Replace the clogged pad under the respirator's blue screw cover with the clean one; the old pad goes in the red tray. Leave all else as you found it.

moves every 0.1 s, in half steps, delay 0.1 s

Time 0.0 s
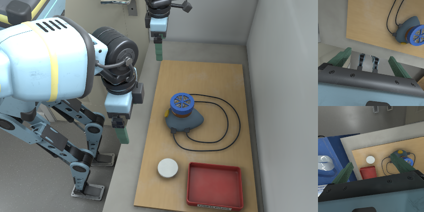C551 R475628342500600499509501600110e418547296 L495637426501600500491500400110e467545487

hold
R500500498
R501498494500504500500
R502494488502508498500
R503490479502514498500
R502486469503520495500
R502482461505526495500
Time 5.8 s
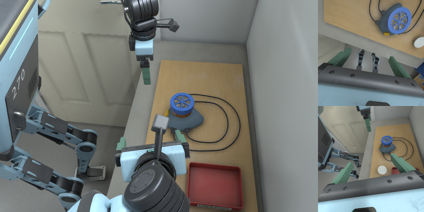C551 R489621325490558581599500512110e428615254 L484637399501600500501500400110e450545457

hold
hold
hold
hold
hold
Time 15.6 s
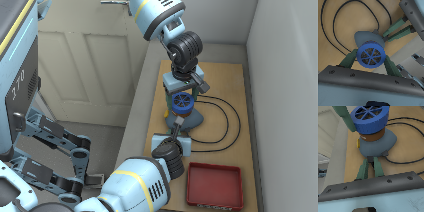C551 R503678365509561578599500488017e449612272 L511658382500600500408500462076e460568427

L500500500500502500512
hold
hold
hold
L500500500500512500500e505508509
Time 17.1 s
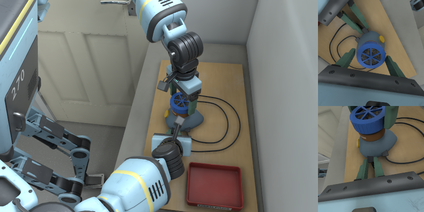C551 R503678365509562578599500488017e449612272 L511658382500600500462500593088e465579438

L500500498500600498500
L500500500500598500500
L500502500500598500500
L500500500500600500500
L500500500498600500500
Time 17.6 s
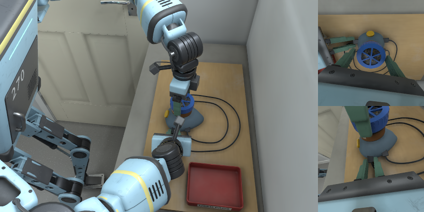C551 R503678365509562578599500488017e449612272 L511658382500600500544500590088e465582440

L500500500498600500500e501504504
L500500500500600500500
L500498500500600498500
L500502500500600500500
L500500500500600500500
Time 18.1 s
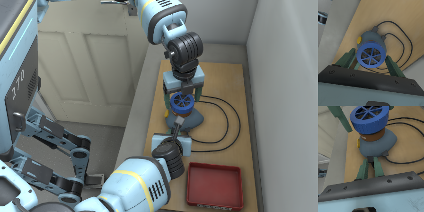C551 R503678365509562578599500488017e449612272 L511658382500600500599500516088e465585441

L500500500500598500500
L500500500500586500500
L500500500500550500500
L500500500
L500500500500502500500
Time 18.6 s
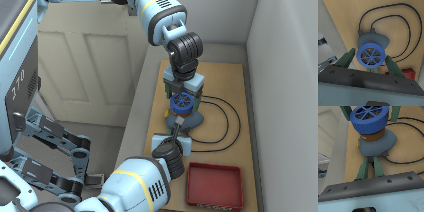C551 R503678365509562578599500488017e449612272 L511658382500600500581500442088e466587441

hold
hold
L500500500500500500460
L500500500500500500460
L500500500500500500460
L500500500500500500490
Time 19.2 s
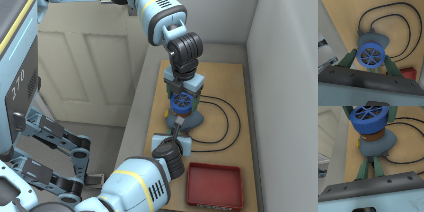C551 R503678365509562578599500488017e449612272 L511658382500600500581500441076e466587441

L500500500500486500490
L500500500500446500490
L500500500500408500500e499488496
L500500500500394500500
L500500500500392500500
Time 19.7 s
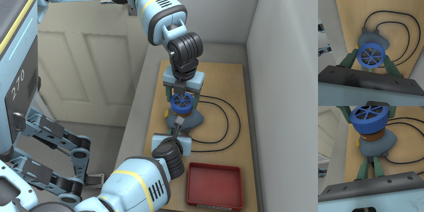C551 R503678365509562578599500488017e449612272 L511658382500600500599500485075e466585441

L500500500500392500500
L500500500500392500500
L500500500500394500500e497486496
L500500500500394500500
L500500500500392502500
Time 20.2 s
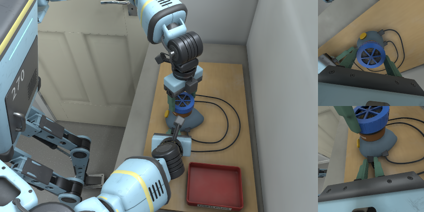C551 R503678365509562578599500488017e449612272 L511658382500600500572500569075e465583440

L498500500500392502500
L498500500500392500500
L500500500500392500500e497482490
L500500500500392502500
L500500498500392502500
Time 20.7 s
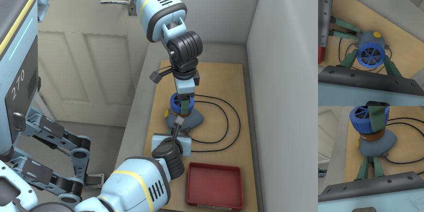C551 R503678365509562578599500488017e449612272 L511657382500600500479500598075e465579439

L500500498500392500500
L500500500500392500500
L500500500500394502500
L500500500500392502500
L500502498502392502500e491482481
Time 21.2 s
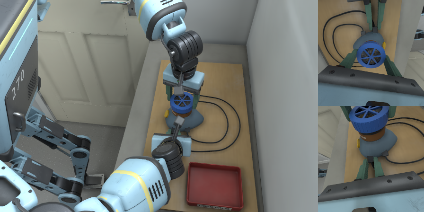C551 R503678365509562578599500488017e449612272 L511657382500600500403500523075e463575436

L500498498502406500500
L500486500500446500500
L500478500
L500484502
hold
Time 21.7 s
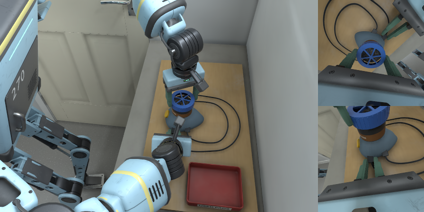C551 R503678365509562578599500488017e449612272 L511655382500600500405500470076e462571434

L500500500
hold
R500500500500500500540 L500494502
R500500500500500500540 L502478514500498500500
R500500500500500500540 L507470531500496500500
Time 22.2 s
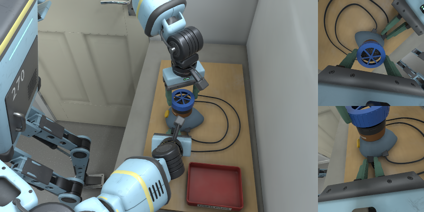C551 R503678365509562578599500488024e449612272 L511654382500600500405500470075e462570434

R498500500500500500531 L516478564500490502500
R499496496 L522490592500486502500
R500482484498500500500 L526498605500486500500
R497464480492500501500 L526498605500486500500
R499452490480496503500 L523496604500484500500
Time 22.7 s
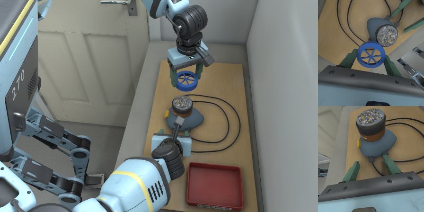C551 R503676364509562578599500488069e448611271 L516649401500600500408500461075e462566448

R500444502468494505500 L524498606502484500500e494506570
R503440508462494504500e534392539 L525500603502486500500e494514568
R503440510462496504500e529396548 L522500592500488500500e495520563
R504442512462496504500e524408555 L516498568500490500500e495518547
R504448514462494504500e524422565 L510500543500494500500e498512527
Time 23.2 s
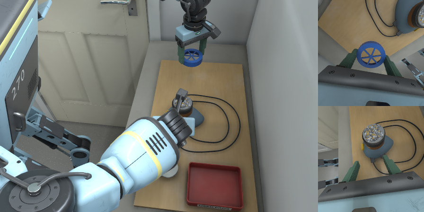C551 R504661364505581558600500492069e455587277 L522648428500600500414500449075e460568466

R509456521462494504500 L505500519e498502510
R513464530462494502500 L503498506e498498502
R514476540464494501500
R519484548464494501500
R520494552464496501500
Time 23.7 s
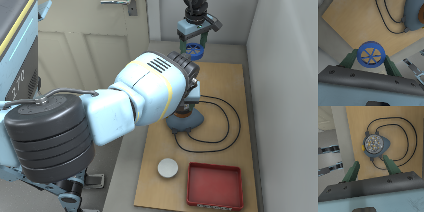C551 R507649370501596527600500497069e461570299 L523648434500600500415500447075e459570470

R519496548468496501500
R514498536476496500500
R507500523486498500500
R504500512
hold
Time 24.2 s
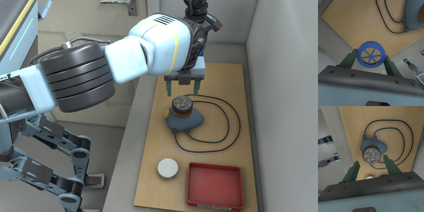C551 R511648382500600500600500500069e464571325 L523648434500600500415500447075e459570470

R500500500
hold
hold
R501518496498500500494
R503536493
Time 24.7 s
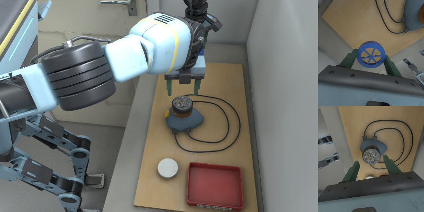C551 R511649382500600501600500500069e464571325 L523648434500600500415500447075e459570470

R501542494e505518503
R501536496500500498500e503510504
R500528498
R498520498
R500508500
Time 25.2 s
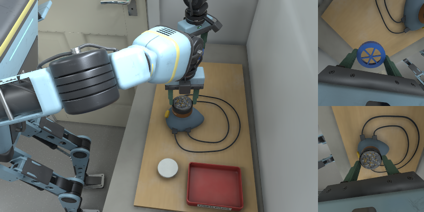C551 R511658380501600500600499500063e465575326 L523648434500600500415500447075e459570470

hold
hold
R500500500500500500497
hold
R500500500500500500497
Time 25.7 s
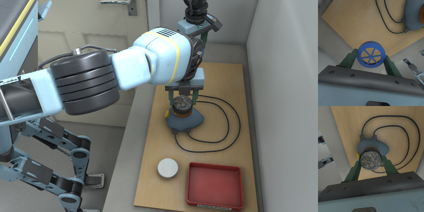C551 R511659380501600500600499500061e465575326 L523648434500600500415500447075e459570470

hold
hold
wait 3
R500500500500500500497
R500500500500500500496
R500500500500500500509
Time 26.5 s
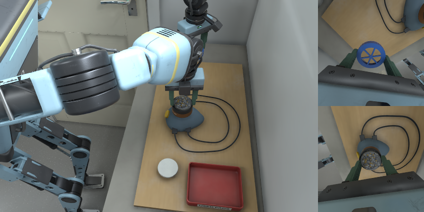C551 R511659380501600500600499500056e465575326 L523648434500600500415500447075e459570470

R500500500500500500497
hold
hold
hold
hold
